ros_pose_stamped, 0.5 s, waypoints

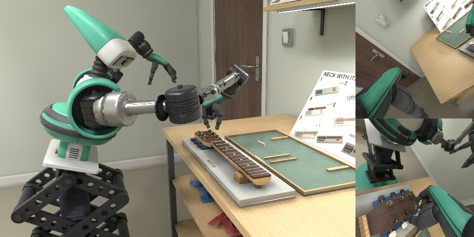R 516 -125 88, 1 0 -100, -58 82 -1, 13, tips 15 27 124, 16 66 125, 6 44 74, -10 40 66, -21 39 60. L 403 230 224, 0 0 -100, -100 0 0, 96, tips 15 12 123, 21 -106 124, 4 -106 125, -13 -107 122, -28 -104 102. Base. Camera 88 -1277 432, 24 94 -25, 97 -26 -5
right_pose: {position: {x: 0.5162, y: -0.1252, z: 0.0877}, orientation: {x: -0.304, y: 0.953, z: -0.002, w: 0.007}}
right_gripper: {position: 0.0127}
right_thumb: {thumb_x: 0.0150, thumb_y: 0.0274, thumb_z: 0.1242}
right_index: {index_x: 0.0156, index_y: 0.0663, index_z: 0.1252}
right_middle: {middle_x: 0.0058, middle_y: 0.0439, middle_z: 0.0745}
right_ring: {ring_x: -0.0098, ring_y: 0.0402, ring_z: 0.0661}
right_little: {little_x: -0.0213, little_y: 0.0389, little_z: 0.0599}
left_pose: {position: {x: 0.4032, y: 0.2302, z: 0.2239}, orientation: {x: -0.708, y: 0.706, z: 0.001, w: 0.002}}
left_gripper: {position: 0.0960}
left_thumb: {thumb_x: 0.0151, thumb_y: 0.0120, thumb_z: 0.1231}
left_index: {index_x: 0.0211, index_y: -0.1057, index_z: 0.1242}
left_middle: {middle_x: 0.0040, middle_y: -0.1062, middle_z: 0.1253}
left_ring: {ring_x: -0.0125, ring_y: -0.1069, ring_z: 0.1215}
left_little: {little_x: -0.0281, little_y: -0.1044, little_z: 0.1022}
base: {forward: 0.0000, left: 0.0000, turn_left: 0.000}

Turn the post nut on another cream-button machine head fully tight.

right_pose: {position: {x: 0.5150, y: -0.1321, z: 0.0868}, orientation: {x: -0.651, y: 0.759, z: -0.002, w: -0.001}}
right_thumb: {thumb_x: 0.0152, thumb_y: 0.0275, thumb_z: 0.1242}
right_index: {index_x: 0.0150, index_y: 0.0665, index_z: 0.1252}
right_middle: {middle_x: 0.0057, middle_y: 0.0440, middle_z: 0.0747}
right_ring: {ring_x: -0.0099, ring_y: 0.0402, ring_z: 0.0659}
right_little: {little_x: -0.0211, little_y: 0.0389, little_z: 0.0600}
left_pose: {position: {x: 0.4031, y: 0.2302, z: 0.2242}, orientation: {x: -0.708, y: 0.706, z: 0.001, w: 0.001}}
